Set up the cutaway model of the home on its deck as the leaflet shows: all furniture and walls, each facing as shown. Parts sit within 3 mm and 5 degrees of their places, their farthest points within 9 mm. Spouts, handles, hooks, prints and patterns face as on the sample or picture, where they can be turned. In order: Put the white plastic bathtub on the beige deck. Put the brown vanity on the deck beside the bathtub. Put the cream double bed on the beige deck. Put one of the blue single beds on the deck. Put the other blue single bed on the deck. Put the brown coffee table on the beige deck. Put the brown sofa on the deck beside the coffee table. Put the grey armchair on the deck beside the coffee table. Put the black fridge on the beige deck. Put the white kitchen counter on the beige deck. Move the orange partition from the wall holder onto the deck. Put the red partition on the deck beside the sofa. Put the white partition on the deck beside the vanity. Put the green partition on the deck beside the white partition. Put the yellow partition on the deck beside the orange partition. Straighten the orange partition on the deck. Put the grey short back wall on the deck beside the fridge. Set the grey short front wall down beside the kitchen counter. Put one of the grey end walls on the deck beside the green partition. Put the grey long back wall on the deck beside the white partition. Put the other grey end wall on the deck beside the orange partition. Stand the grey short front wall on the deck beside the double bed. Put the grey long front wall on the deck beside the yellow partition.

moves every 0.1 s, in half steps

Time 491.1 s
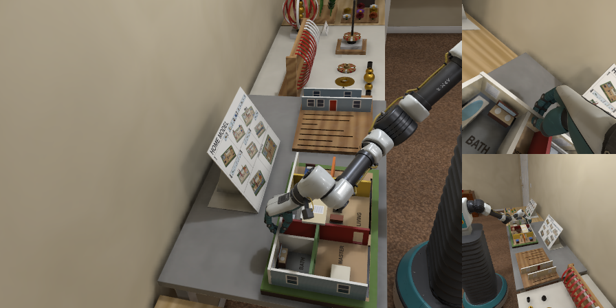C539 R508743458496600499402496520003t516539624i524557624m508556624r490540561l479540555e602685500

R505508507
R505508504
R505506504
hold
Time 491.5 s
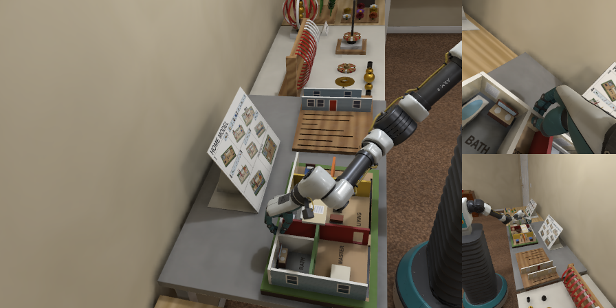C539 R508744458495600498402496520002t516539624i524557624m508556624r490540561l479540555e602686501

hold
R505500504
R505496504
R505494504
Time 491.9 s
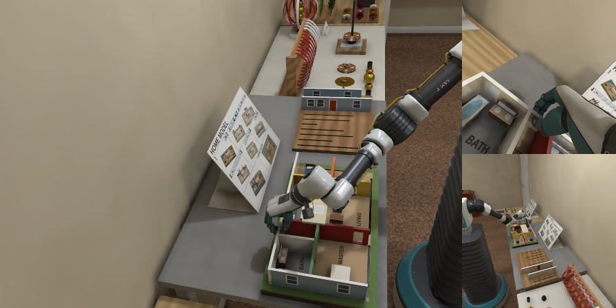C539 R509744458496600498402496520003t517539624i524557624m508556624r490540561l479540555e602686501

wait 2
Rt501517493i498492497m499492496
Rt500506498i499497499m500497499
Rt500499500i500501500m500501500
Rt500497500i500503500m500503500
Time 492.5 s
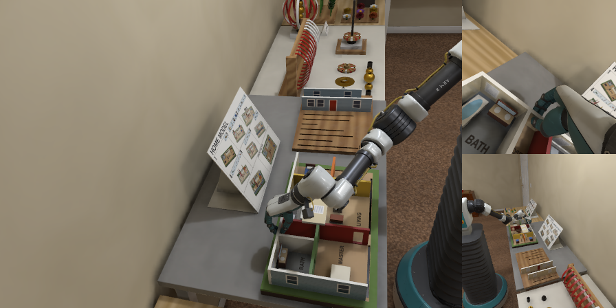C539 R509744459496600498402496521006t517537624i524559625m508557625r490540561l479540555e602686502

R504496502t500497500i500503500m500503500
hold
Rt499497500i501500500m499502500r500500501l500500501
R503492501i500499500r500500502l500500502
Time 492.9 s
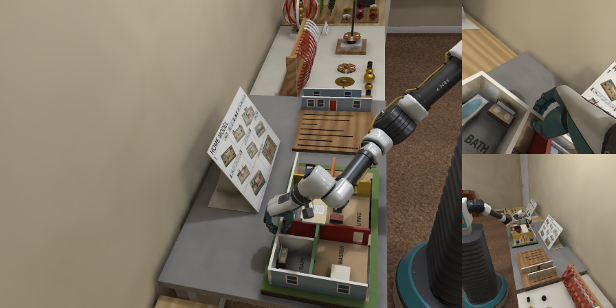C539 R509744459496600498402496521012t516534624i524560625m508560625r490540561l479540556e602686502

R503478501t499498500i500500501r500501503
R503462505501502502500t499499500r500501503l500500502
R512450521501510502500r500500502l500500502
R520448540501522502500m499501501r500500502
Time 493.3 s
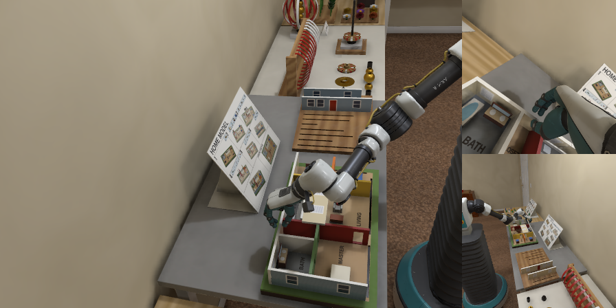C539 R510737461495600499403495525013t515533624i524561626m507561625r490541565l478540559e600685506

R527460557502530503500
R531476566503536505500
R531490569505538504500
R531494569505538504500
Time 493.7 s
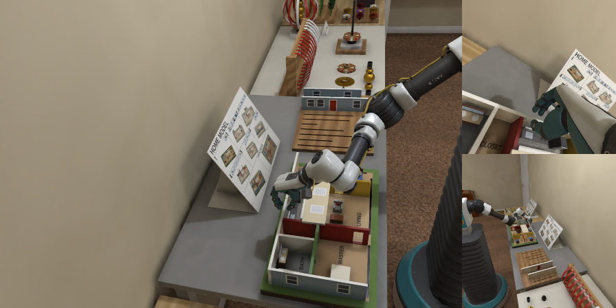C539 R515733474492600503413491548014t515533624i524561626m506562626r490541565l478540559e598683519

R530494564504538502500
R529494563504536502500
R523494550504528502500
R516496537503520501500
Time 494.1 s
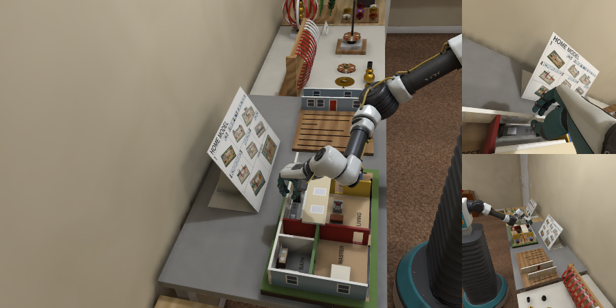C539 R520733486491599507425488566014t515533624i524561626m506562626r490541566l478540559e597680527

R509496520503512501500
hold
hold
hold
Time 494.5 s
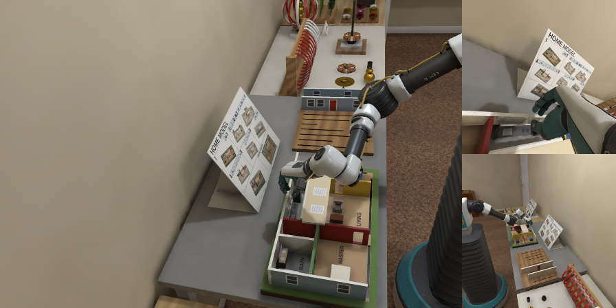C539 R521733488491599508428488568014t515533624i524561626m506562626r490541566l478540559e597679528

hold
hold
R503498498
hold
hold
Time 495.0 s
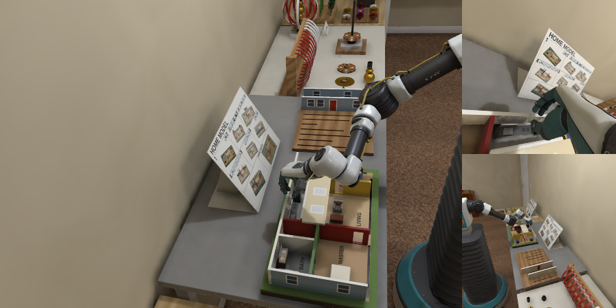C539 R521733487491599508428488568014t515533624i524561626m506562626r490541566l478540559e597680528

hold
B500500498
B500500492
B501499482
B501499472
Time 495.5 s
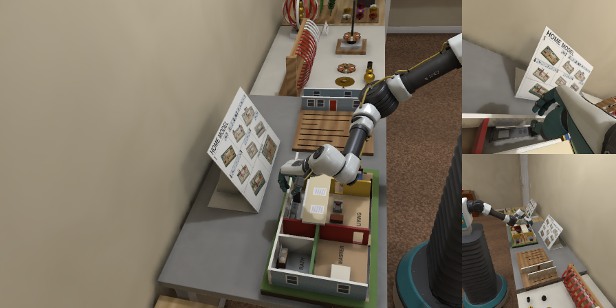C539 R520733492491599509430488570014t515533624i524561626m506562626r490541566l478540559e597680530

R501496502 B501499463
B501499454
B502498446
Rl500499501 B502497439
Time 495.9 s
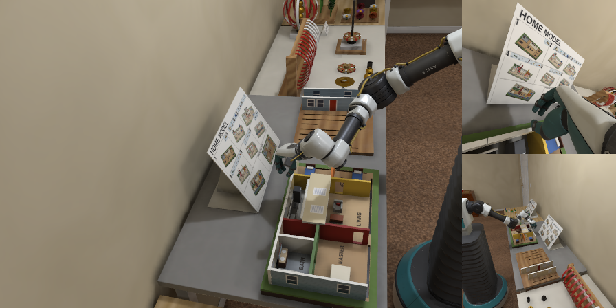C539 R519733516493599510439488578014t515533624i524561626m506562626r490541566l478540559e601680544

B502497433
B502497426
B502498424
B502497420
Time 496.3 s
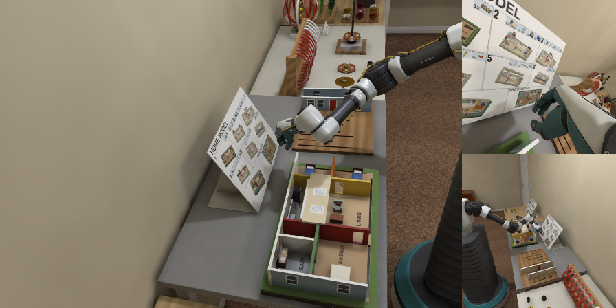C539 R524733554495599511457488589014t515533624i524561626m506562626r490541566l478539560e610680565

B502497417
B503497415
B503497417
B503497418
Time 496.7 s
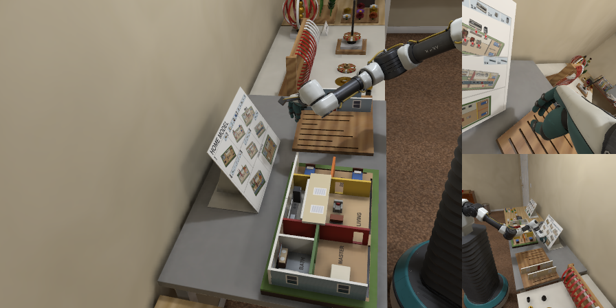C539 R540733598498599512480488597014t515533624i524561626m506562626r490541566l478539560e626680587

B502497421
B502497423
B502497427
B502498432
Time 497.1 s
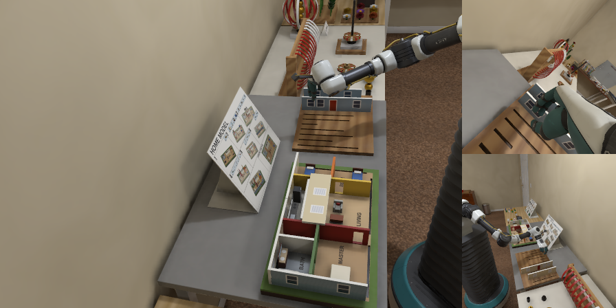C539 R564733633500599512502488599014t515533624i524561626m506562626r490541566l478539560e645680603

B502498440
B502498448
B501498456
B501499464
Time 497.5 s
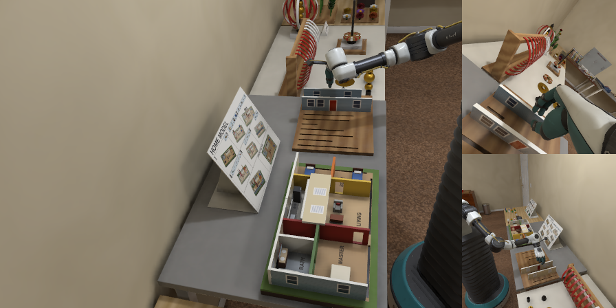C539 R585733654502599512518488598014t515533624i524561626m506562626r490541566l478539560e660680611

B501499474
B501499483
B500500492
hold
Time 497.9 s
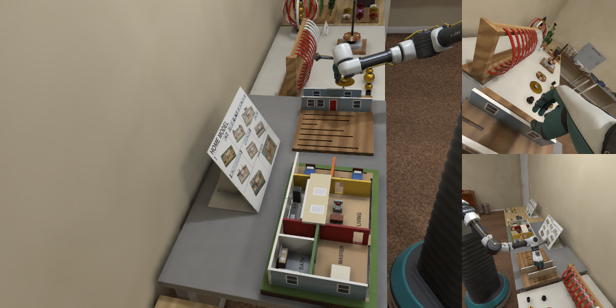C539 R593733660503599512524488596014t515533624i524561626m506562626r490541566l478539560e666680614

hold
hold
hold
hold
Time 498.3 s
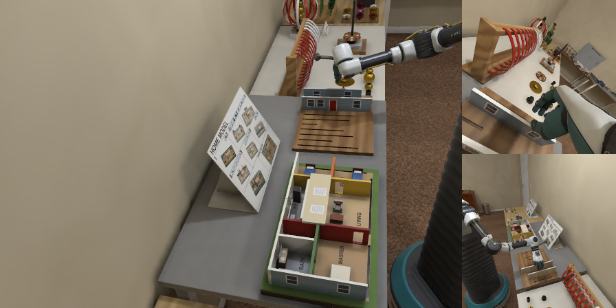C539 R593733660503599512524488596014t515533624i524561626m506562626r490541566l478539560e666680614

R503518498
R504540499
R503554498
R502554499
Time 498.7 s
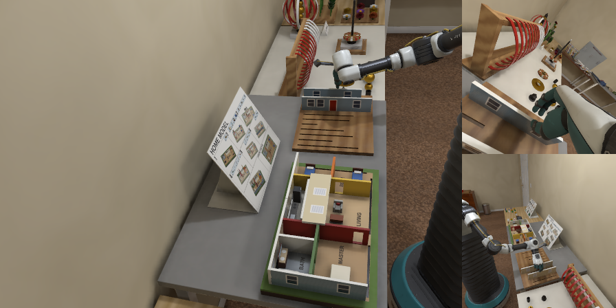C539 R593741660503599512524488596014t515533624i524561626m506562626r490541566l478539560e665684610

R502544496
R502528496
R502512499
R502500499
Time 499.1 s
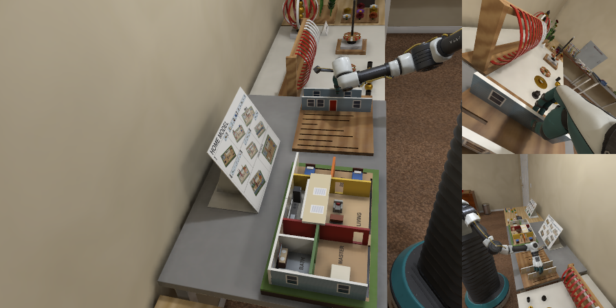C539 R593747660503599512524488596014t515533624i524561626m506562626r490541566l478539560e663688605

hold
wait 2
R502496499t500504500i500495500m500494500
R501496502
Rt500504500
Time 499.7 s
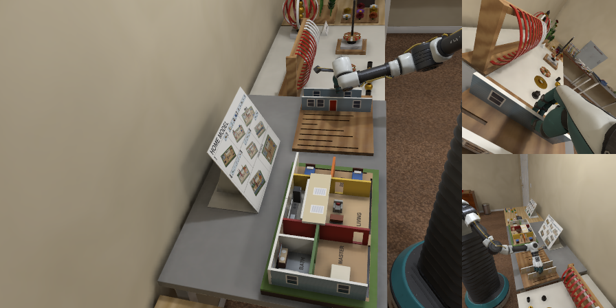C539 R593747661503599512524488596007t515535624i524557626m506557626r490541566l478539560e663688605

Rt500505498i499496498m500497498l501500499
Rt501512496i498494497m500495497r500500497l501500497
Rt501514495i498493497m500494496
Rt502516494i498492497m499493496r499500497l501500497
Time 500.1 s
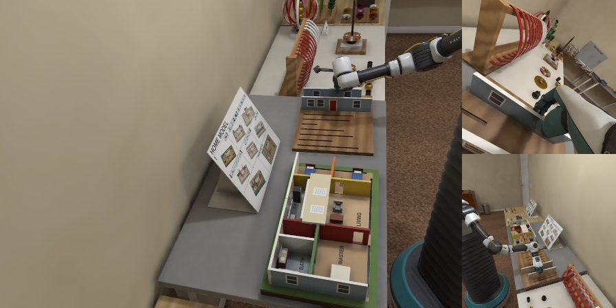C539 R593747661503599512524488596004t515537624i523556625m507556624r491541563l479539557e663688605

Rt502518493i498491497m499492496r499500497l501501497
hold
Rt502519494
Rt503521492
hold
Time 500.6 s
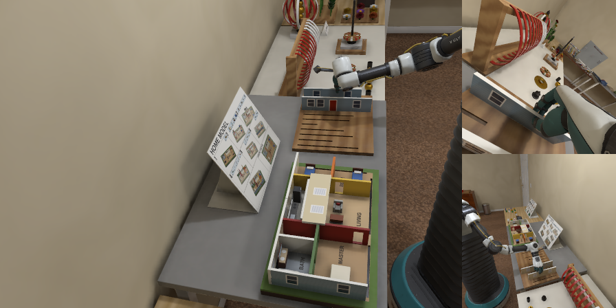C539 R593747661503599512524488596003t515538624i523556625m506556625r490541560l479540555e663688605

Rt503520492i498490496
hold
hold
Ri499490496
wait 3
R501476497
R501452497
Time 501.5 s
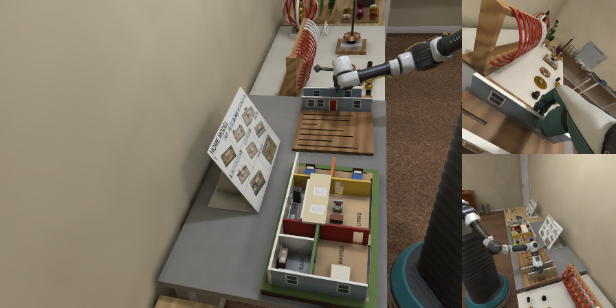C539 R593745660503599512524488596003t515538624i524556625m506556625r490541560l479540555e663688606

R501420497500498500500
R498402490500494500500
R489406474500482500500
R481424455500470500500
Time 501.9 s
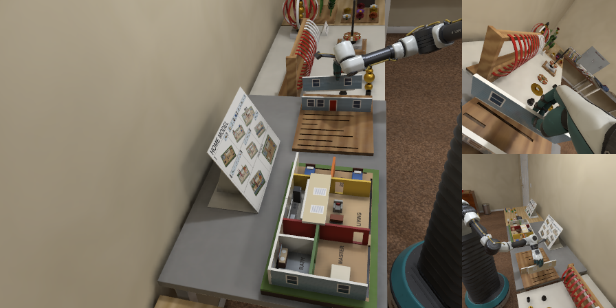C539 R592728657502599512516487598003t515538624i524556625m506556625r490541560l479540555e668676617

R476454444499462498500
R473478441499460498500
R475494442499460498500
R475496442500460500500
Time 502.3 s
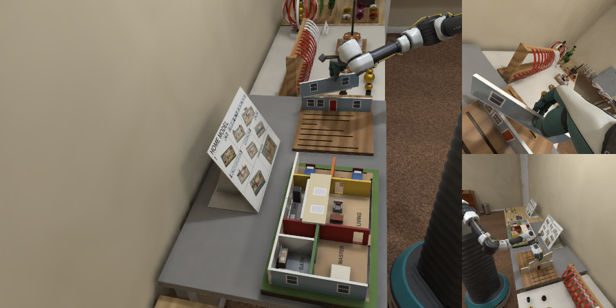C539 R586724646499599512487488598003t515538624i524556625m506556625r490541560l479540555e671670621

R475496442498460501500
R477496443498460501500
R477496443500460500500
R477498443500460500500
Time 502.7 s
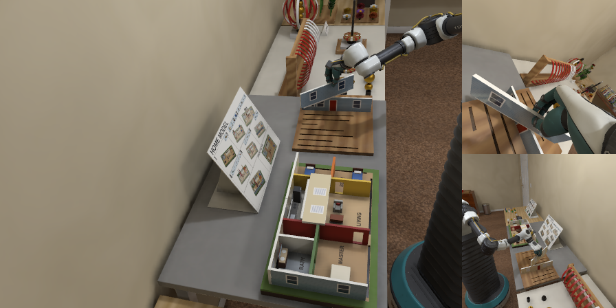C539 R581724635496599511460488591003t515538624i524556625m506556625r490541560l479540555e673669622

R477498443498460501500
R478496444498460501500
R480496443500460500500
R481496445500460500500
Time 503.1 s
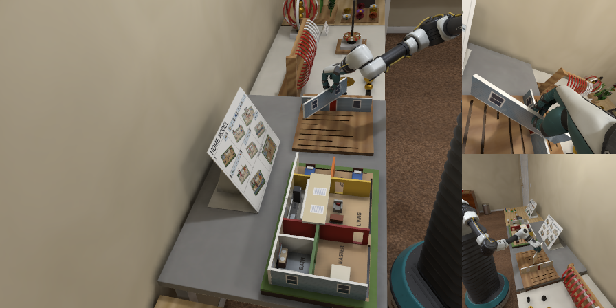C539 R577724623493599509436488576003t515538624i524556625m506556625r490541560l479540555e674670622

R480498443500460500500
R481496445500460500500
R483496444498460501500
R484496445498460501500
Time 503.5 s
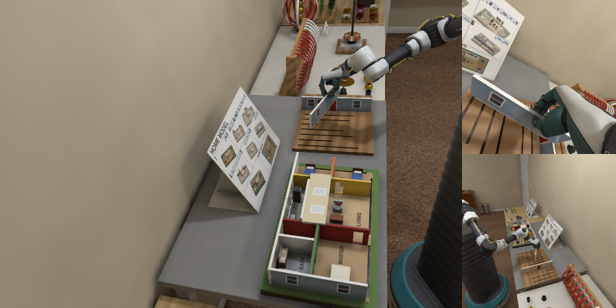C539 R573724612491599507417488555003t515538624i524556625m506556625r490541560l479540555e675672621

R484498445498460501500
R484498445500460500500
R484498445500460500500
R486496449500464500500
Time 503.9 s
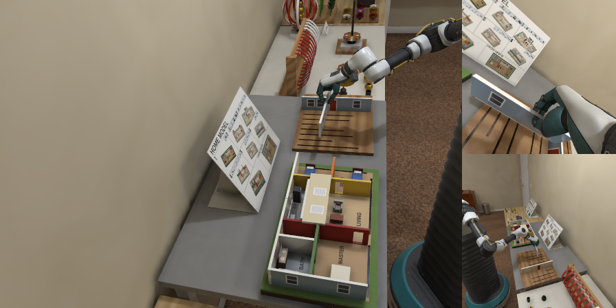C539 R570724602489599504405489530003t515538624i524556625m506556625r490541560l479540555e675676619

R492496467498478501500
hold
R501498497500498500500
hold
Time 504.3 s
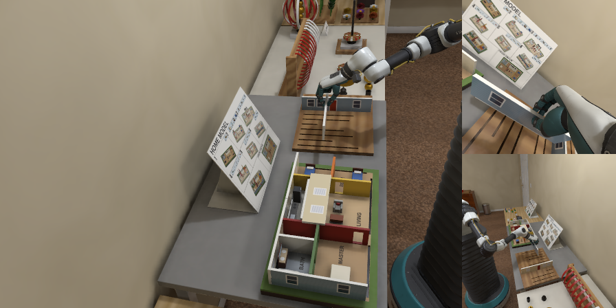C539 R569724599489599503403488523003t515538624i524556625m506556625r490541560l479540555e675677618

hold
hold
R496496476500484500500
R490496458500468500500
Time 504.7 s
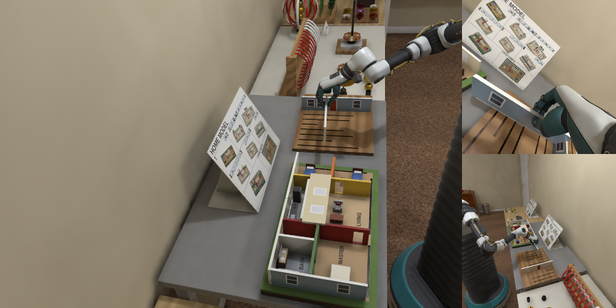C539 R569724597489599502402489516003t515538624i524556625m506556625r490541560l479540555e675677618

R488496445500460500500
R488496445500460500500
R490498446498460501500
R491498448498460501500
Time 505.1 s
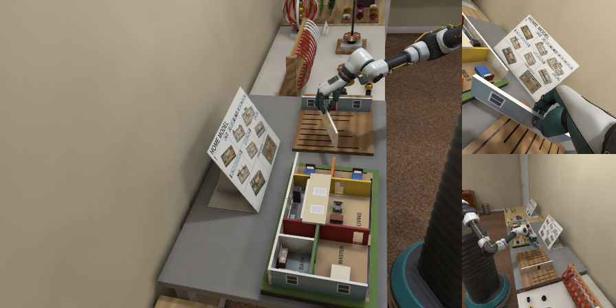C539 R566724586488599499401488488003t515538624i524556625m506556625r490541560l479540555e673682614

R492498450500460500500
R494496449500460500500
R494496449500460500500
R494496449500460500500
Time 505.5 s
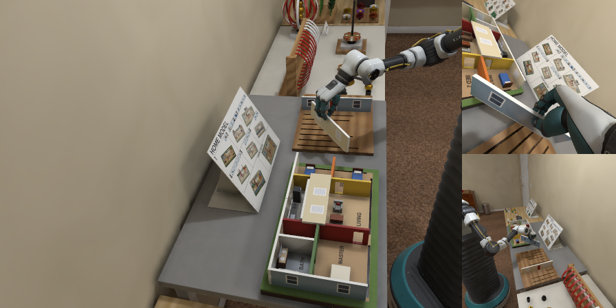C539 R565724576489599496409488461003t515538624i524556625m506556625r490541560l479540555e669686610

R495496447500460500500
R495496447500460500500
R496496449500460500500
R498496448500458500500
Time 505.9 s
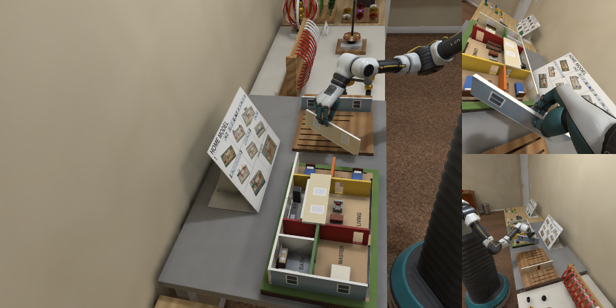C539 R564724565491599493423489437003t515538624i524556625m506556625r490541560l479540555e663691603

R499496450500460500500
R499496450500460500500
R500496451500460500500
R500496451500460500500
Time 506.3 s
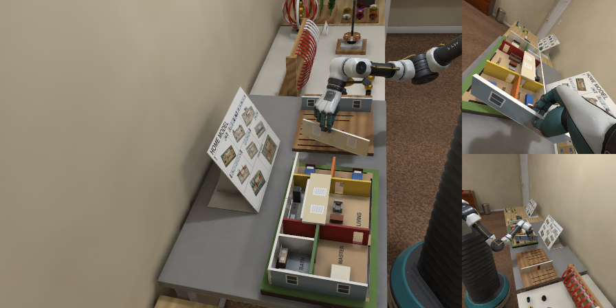C539 R563724555493599491444489418003t515538624i524556625m506556625r490541560l479540555e656694594

R502498450500460500500
R503506452500460500500
R504528453500462500500
R504550461500468500500
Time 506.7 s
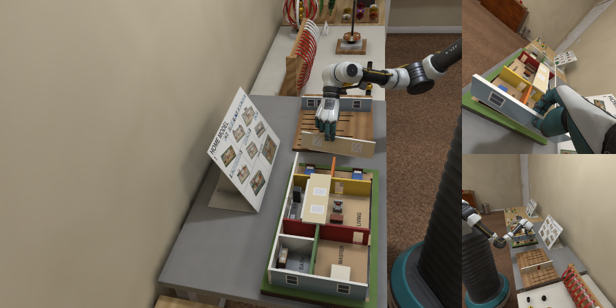C539 R564728546496599489469488406003t515538624i524556625m506556625r490541560l479540555e648697583

R505556475500480500500
R504548488
R503528498500498500500
hold
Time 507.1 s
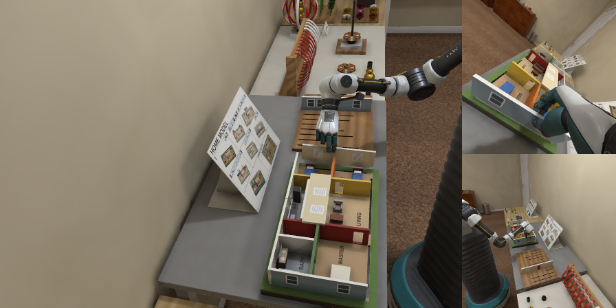C539 R564737543497599489475488404003t515538624i524556625m506556625r490541560l479540555e647699577

R502496499
hold
hold
R494498492502502499500
R487500485502504499500
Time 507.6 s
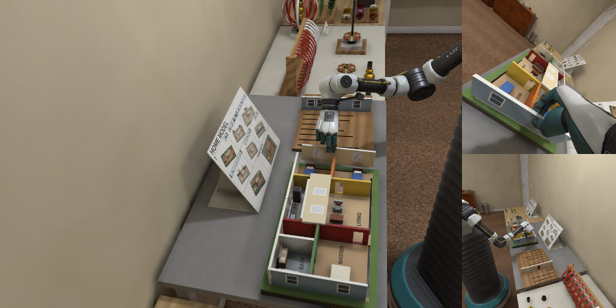C539 R563737543497599489475489404003t515538624i524556625m506556625r490541560l479540555e647699576

R486502483
R488506486
R494506492
R499504496
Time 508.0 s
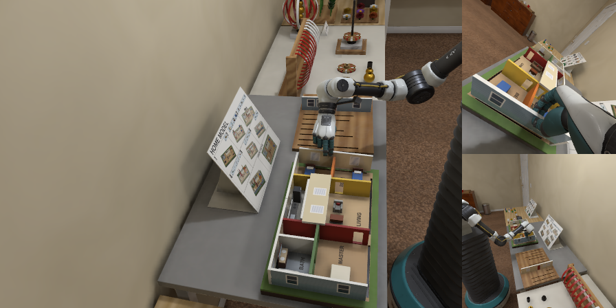C539 R561739541497599489473489404003t515538624i524556625m506556625r490541560l479540555e644699572

R502504499
R503504498
R503504498
R503504498
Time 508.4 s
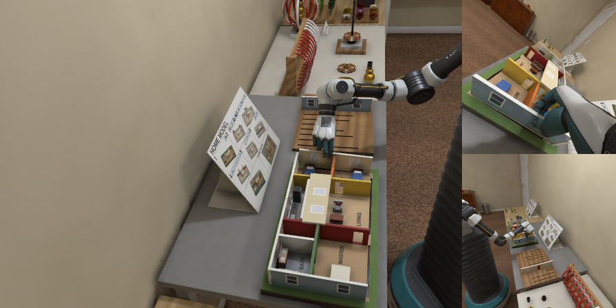C539 R561741540497599489473489404003t515538624i524556625m506556625r490541560l479540555e645700571

hold
R503498498502502499500
hold
R503498498500500500500
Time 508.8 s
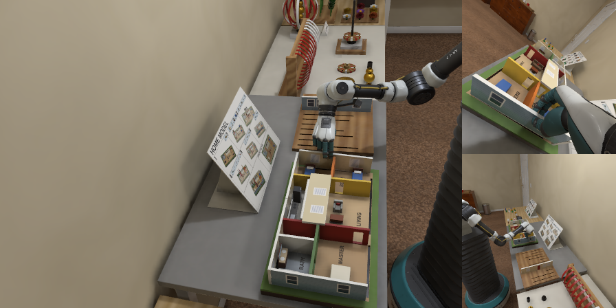C539 R561741540497599490472490404003t515538624i524556625m506556625r490541560l479540555e645700571

hold
R503498501
hold
R504500499
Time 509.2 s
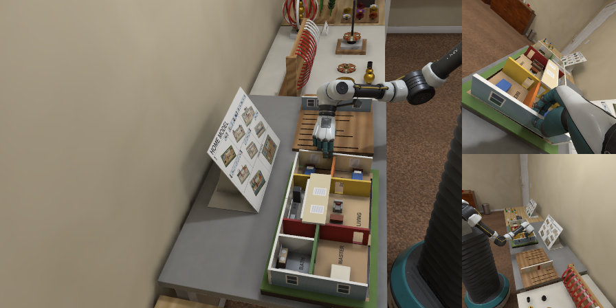C539 R561741540497599490473489404003t515538624i524556625m506556625r490541560l479540555e645700571

R506502498501500497500
R505506497499500496500
R503506498499500496500
R502508499499500496500
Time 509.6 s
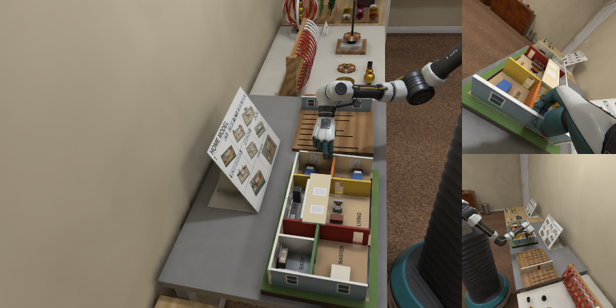C539 R561742540499599489473490404003t515538624i524556625m506556625r490541560l479540555e644699571

R500508500499500496500
R500510500499500496500
R499510498
R501508497499500498500
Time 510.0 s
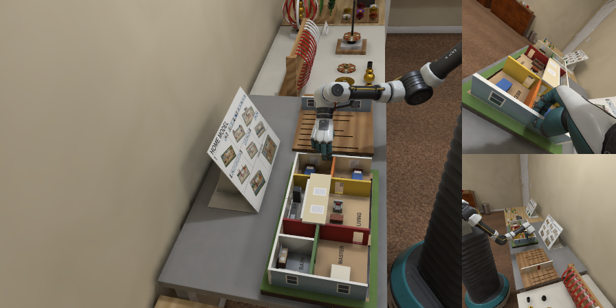C539 R560744540502599489472490404003t515538624i524556625m506556625r490541560l479540555e642699570

R502508499
R501508502
hold
R500504500
R502498499
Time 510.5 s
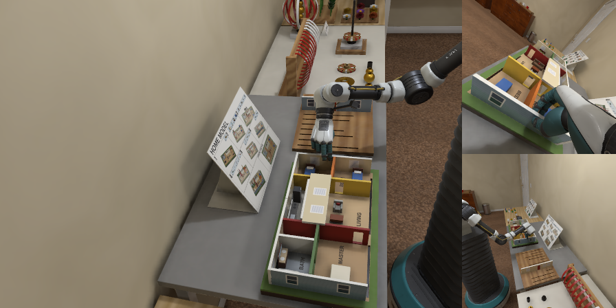C539 R560744541502599488472489404003t516539624i524556625m506556625r490541560l479540555e642698570

R502496499
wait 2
Rt501510496i499495498m500496498
Rt499500500i500499500m500499500
Rt500498500i500502500m500502500
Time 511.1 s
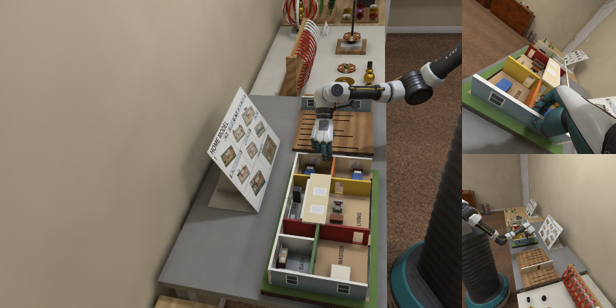C539 R560744541502599488472489405004t515538624i524557625m506557625r490541560l479540555e642698570

Rt500496500i500504500m500504500
Rt500490500i501511500m500510500r500500501l500500501
R502496499t500490500i500510500r500500502l500500502
Rt500493500i499506500r500500504l500499502
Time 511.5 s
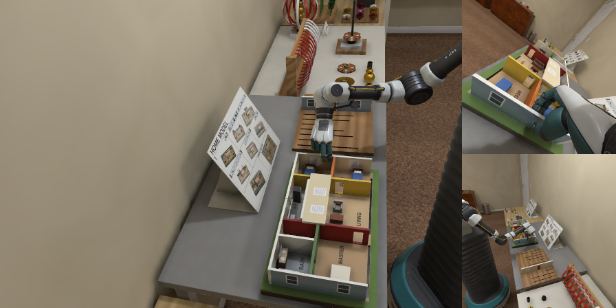C539 R560744541502599488472489405022t515529624i525566626m506566625r490541561l479540556e642698570

R502492499r500500504l500499502
R502480499r500500502l500500502
R506464501503500501500r500500502l500500502
R524448510509496499500
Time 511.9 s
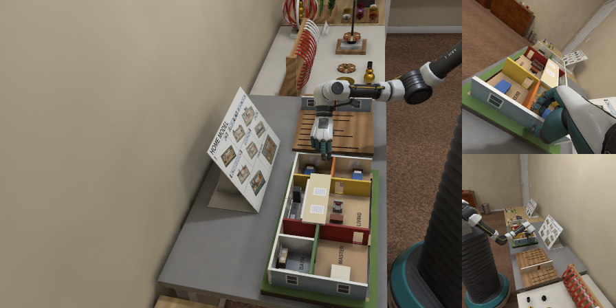C539 R560741541502599489472490404027t515526624i524568625m506567625r490540565l478539558e642698571

R548442520517492496500
R570450531525490495500
R586466540530488494500
R590478542533486494500
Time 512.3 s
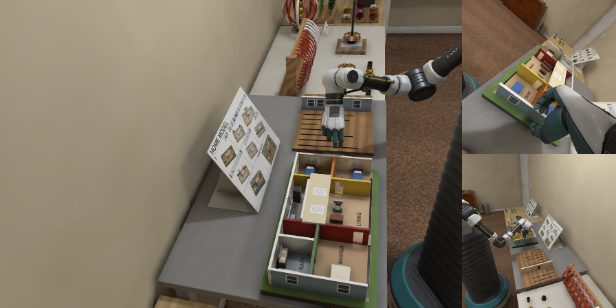C539 R573732548505600505479506403027t515526624i524568625m506567625r490540566l478539559e649700578

R586482540531486493500
R568486531525490495500
R549490522519492496500
R527494511510496498500
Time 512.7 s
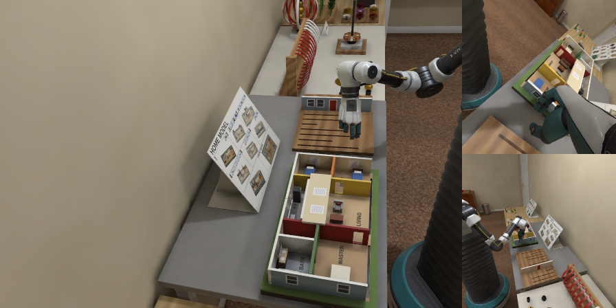C539 R587729555506597524486524404027t515526624i524568625m506567625r490540566l478539559e657701583

hold
hold
hold
hold
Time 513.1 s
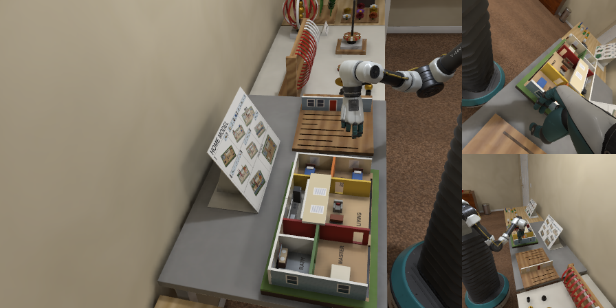C539 R588729556507597525487526404027t515526624i524568625m506567625r490540566l478539559e657702583

R502498499
B501500505
B501499513
B502499523
